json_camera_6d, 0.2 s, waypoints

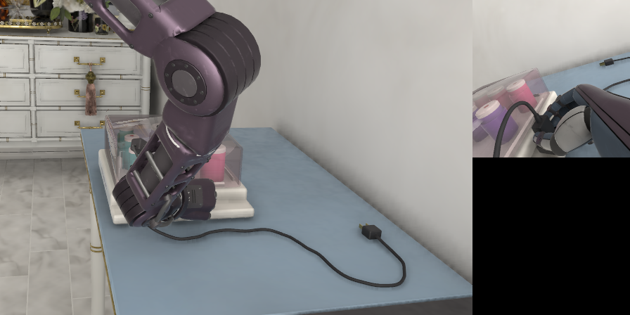R -82 59 1028, -27 11 96, 96 -4 27, 19, tips 17 22 104, 19 55 106, 4 54 106, -9 36 47, -18 35 43. Base. Camera 418, 7 -95 -30
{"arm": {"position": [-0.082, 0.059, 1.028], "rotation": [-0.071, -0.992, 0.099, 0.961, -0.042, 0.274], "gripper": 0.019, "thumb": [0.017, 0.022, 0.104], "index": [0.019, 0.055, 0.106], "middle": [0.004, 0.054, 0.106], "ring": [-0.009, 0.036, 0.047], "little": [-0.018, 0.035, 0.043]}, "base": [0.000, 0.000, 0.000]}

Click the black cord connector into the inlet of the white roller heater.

{"arm": {"position": [-0.082, 0.059, 1.028], "rotation": [-0.070, -0.993, 0.100, 0.961, -0.040, 0.274], "gripper": 0.026, "thumb": [0.017, 0.018, 0.104], "index": [0.018, 0.059, 0.106], "middle": [0.004, 0.058, 0.106], "ring": [-0.009, 0.036, 0.047], "little": [-0.018, 0.034, 0.044]}, "base": [0.000, 0.000, 0.000]}
